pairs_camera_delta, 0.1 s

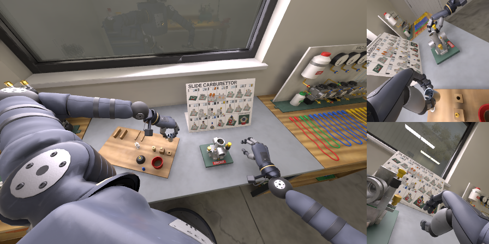R 317 128 637, -16 -5 99, 5 -100 -4, 23, tips 15 28 124, 24 66 125, 6 66 126, -10 40 66, -21 39 60. L -70 72 643, 0 67 75, -95 22 -20, 22, tips 15 -27 124, 25 -63 126, 7 -66 125, -10 -41 57, -21 -41 52. Base. Head 32 48. Camera 632, 0 -67 -74

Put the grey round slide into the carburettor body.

R: position x=+0 y=+0 z=+0 thumb thumb_x=-1 thumb_y=+0 thumb_z=+0 index index_x=+0 index_y=+1 index_z=+0 middle middle_x=-1 middle_y=+0 middle_z=+0 ring ring_x=+0 ring_y=+0 ring_z=+0 little little_x=+0 little_y=+0 little_z=+0 | L: position x=+23 y=-4 z=-11 rotation rx=-0.5 ry=+6.6 rz=+7.3 grip=-15 thumb thumb_x=+1 thumb_y=-15 thumb_z=-3 index index_x=-2 index_y=+8 index_z=-2 middle middle_x=+0 middle_y=+7 middle_z=-2 ring ring_x=+0 ring_y=-1 ring_z=-1 little little_x=+0 little_y=-1 little_z=-1
